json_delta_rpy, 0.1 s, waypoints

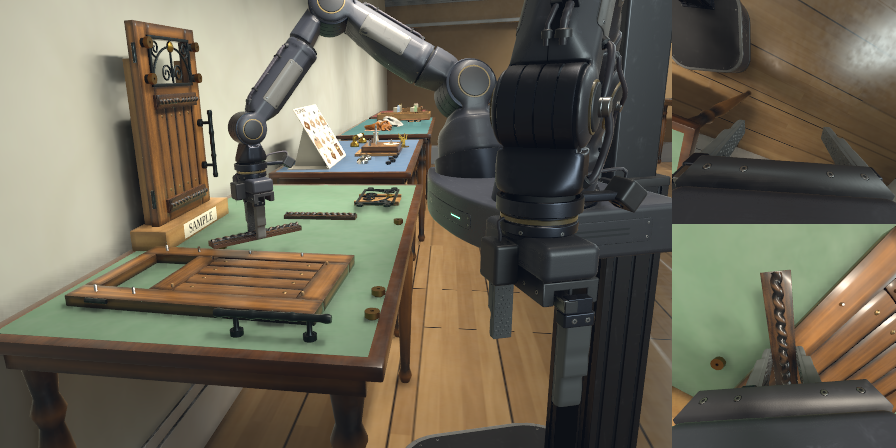R 530 -214 70, -1 0 -100, -41 91 0, 33. L 282 520 133, 0 0 -100, 0 100 0, 110. Base. Camera 517 934 385, -14 -96 -26, -99 15 -4

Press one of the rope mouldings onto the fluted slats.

{"right": {"position": {"x": 55.4, "y": 43.3, "z": 2.3}, "rotation": {"roll": 0.3, "pitch": -0.3, "yaw": 18.3}, "grip": 0.00}, "left": {"position": {"x": -0.3, "y": -0.1, "z": 0.0}, "rotation": {"roll": 0.0, "pitch": -0.1, "yaw": 0.0}}, "base": {"forward": 0.6, "left": 0.4, "turn_left": 0.0}}
